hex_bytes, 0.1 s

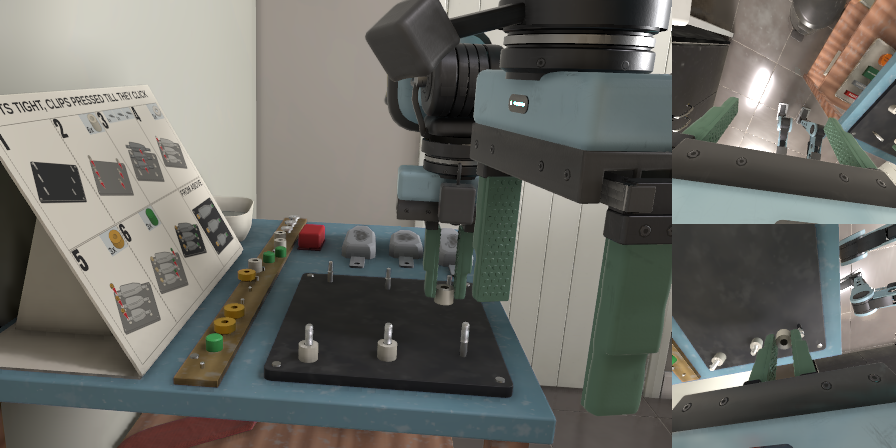R 121 218 591, 0 100 0, 100 0 -9, 19. L 106 120 277, 0 100 0, -16 0 99, 110. Base. Camera 303, 1 25 97, 100 -3 0

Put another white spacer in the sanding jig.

7D484682A800800800FFF800800800800800800000800800800
